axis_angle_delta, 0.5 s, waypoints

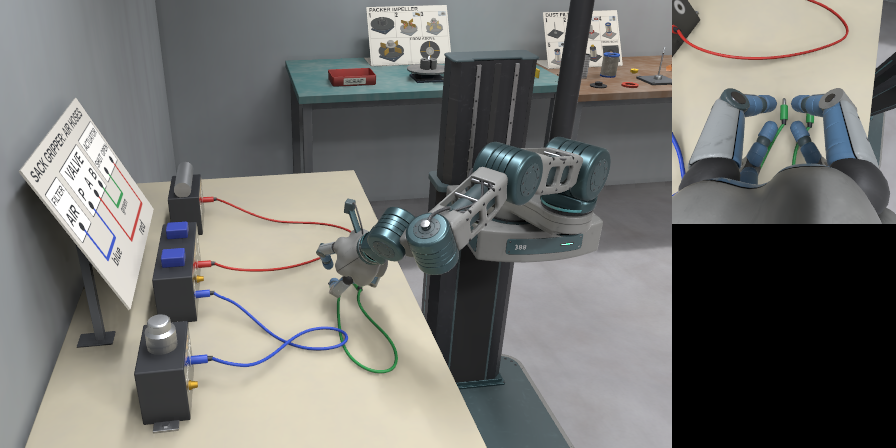R 250 -435 68, -70 -24 -67, 22 82 -53, 34, tips 0 -27 158, 27 0 157, 0 27 158, -27 0 157. Base. Camera 1375 -604 747, -88 12 -45, 14 99 0

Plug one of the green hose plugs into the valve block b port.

position: -2.5 -0.8 -3.5; rotation: 0.10 -0.91 -0.41 1.9; gripper: 3.4; thumb: 0.0 0.1 0.0; middle: 0.0 0.0 0.0; ring: 0.0 0.0 0.0
base: 0.0 0.0 0.0
